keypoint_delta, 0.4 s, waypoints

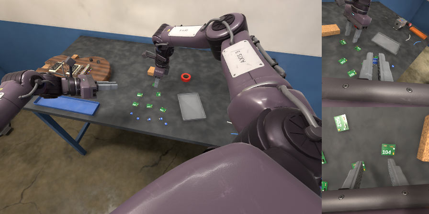R -19 584 625, -18 98 2, 19 1 98, 46. L -187 430 438, 85 36 39, 49 -22 -84, 9. Camera 1489, 0 79 61, 100 0 0

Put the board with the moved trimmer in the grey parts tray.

R480513533510504504527502500 L495494498498500505507498490
